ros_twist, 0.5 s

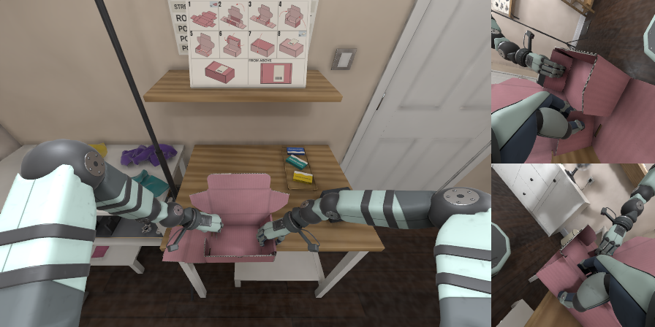R 434 -85 816, 0 6 -100, -1 100 6, 31, tips 13 23 104, 17 66 105, 3 66 105, -10 64 102. L 480 114 824, 34 0 -94, 1 100 0, 0, tips 13 -35 104, 17 -46 105, 4 -42 105, -10 -37 101. Base. Head 0 42. Camera 137 1 1455, 74 0 -67, 0 -100 0

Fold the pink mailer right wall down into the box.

right_twist: {linear: {x: 0.000, y: -0.009, z: -0.004}, angular: {x: 0.01, y: 0.00, z: -0.01}}
right_gripper: {position: 0.027}
right_thumb: {thumb_x: 0.000, thumb_y: 0.003, thumb_z: 0.000}
right_index: {index_x: 0.002, index_y: 0.001, index_z: 0.000}
right_middle: {middle_x: 0.000, middle_y: 0.001, middle_z: 0.000}
right_ring: {ring_x: 0.000, ring_y: 0.002, ring_z: 0.000}
left_twist: {linear: {x: 0.000, y: 0.000, z: 0.000}, angular: {x: 0.00, y: 0.00, z: 0.00}}
left_gripper: {position: 0.000}
left_thumb: {thumb_x: -0.002, thumb_y: 0.001, thumb_z: -0.001}
left_index: {index_x: 0.000, index_y: 0.000, index_z: 0.000}
left_middle: {middle_x: 0.000, middle_y: 0.000, middle_z: 0.000}
left_ring: {ring_x: 0.001, ring_y: 0.002, ring_z: -0.002}
cmd_vel: {linear: {x: 0.000, y: 0.000}, angular: {z: 0.000}}
head: {pan: 0.00, tilt: 0.00}
